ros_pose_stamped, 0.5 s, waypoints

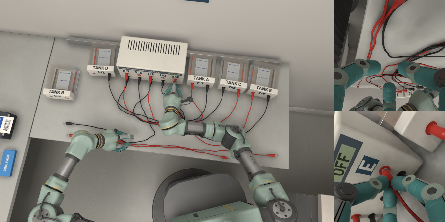R 657 -9 77, 86 -30 -42, -39 14 -91, 5, tips 0 -9 147, 8 7 147, -9 6 147. L 453 257 87, 2 -64 -76, 86 40 -32, 26, tips 0 21 146, 18 -10 147, -18 -10 147. Base. Camera 251 120 1242, 24 -5 -97, -23 -97 0
right_pose: {position: {x: 0.6566, y: -0.0087, z: 0.0766}, orientation: {x: -0.487, y: 0.687, z: -0.439, w: 0.313}}
right_gripper: {position: 0.0046}
right_thumb: {thumb_x: 0.0000, thumb_y: -0.0093, thumb_z: 0.1467}
right_index: {index_x: 0.0084, index_y: 0.0069, index_z: 0.1467}
right_middle: {middle_x: -0.0087, middle_y: 0.0063, middle_z: 0.1468}
left_pose: {position: {x: 0.4533, y: 0.2566, z: 0.0873}, orientation: {x: 0.463, y: 0.817, z: -0.294, w: 0.177}}
left_gripper: {position: 0.0260}
left_thumb: {thumb_x: 0.0000, thumb_y: 0.0210, thumb_z: 0.1462}
left_index: {index_x: 0.0184, index_y: -0.0102, index_z: 0.1467}
left_middle: {middle_x: -0.0182, middle_y: -0.0104, middle_z: 0.1466}
base: {forward: 0.0000, left: 0.0000, turn_left: 0.000}

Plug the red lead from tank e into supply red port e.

right_pose: {position: {x: 0.6652, y: -0.0146, z: 0.0754}, orientation: {x: -0.483, y: 0.687, z: -0.444, w: 0.313}}
right_gripper: {position: 0.0064}
right_thumb: {thumb_x: 0.0000, thumb_y: -0.0133, thumb_z: 0.1468}
right_index: {index_x: 0.0114, index_y: 0.0034, index_z: 0.1465}
right_middle: {middle_x: -0.0108, middle_y: 0.0050, middle_z: 0.1467}
left_pose: {position: {x: 0.4550, y: 0.2562, z: 0.0865}, orientation: {x: 0.463, y: 0.818, z: -0.294, w: 0.176}}
left_gripper: {position: 0.0256}
left_index: {index_x: 0.0180, index_y: -0.0101, index_z: 0.1466}
left_middle: {middle_x: -0.0180, middle_y: -0.0102, middle_z: 0.1465}
base: {forward: 0.0003, left: 0.0001, turn_left: 0.000}
